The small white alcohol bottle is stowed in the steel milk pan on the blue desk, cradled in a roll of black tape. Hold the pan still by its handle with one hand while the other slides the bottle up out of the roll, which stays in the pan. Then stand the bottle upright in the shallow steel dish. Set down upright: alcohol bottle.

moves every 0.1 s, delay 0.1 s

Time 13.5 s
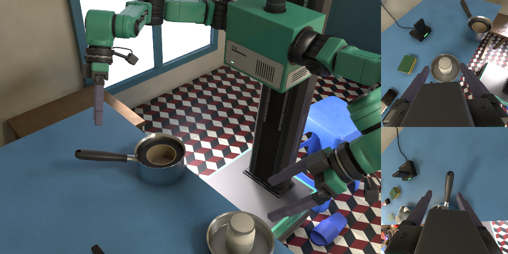C539 R441644431494588453471544585064e468608529 L540641367432572512516500599080e618605425

hold
hold
hold
hold
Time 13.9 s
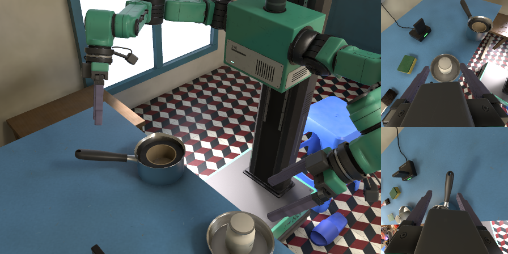C539 R441644431494588453471544585064e468608529 L540641368432572512516500599080e618605425

R500500501
hold
hold
hold
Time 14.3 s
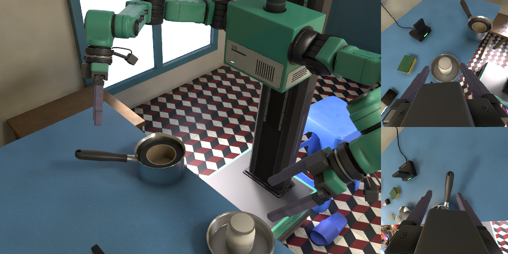C539 R441644431494588453471544585064e468608529 L540641367432572512516500599080e618605425

done
